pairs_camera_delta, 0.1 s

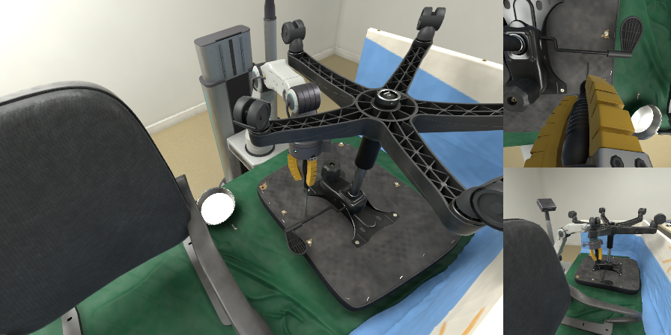R 160 33 723, 15 80 57, -69 50 -52, 21. Camera 1549, -9 -67 -74

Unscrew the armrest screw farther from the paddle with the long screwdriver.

position x=+0 y=+3 z=+4 rotation rx=+0.9 ry=-0.1 rz=+0.0 grip=-21
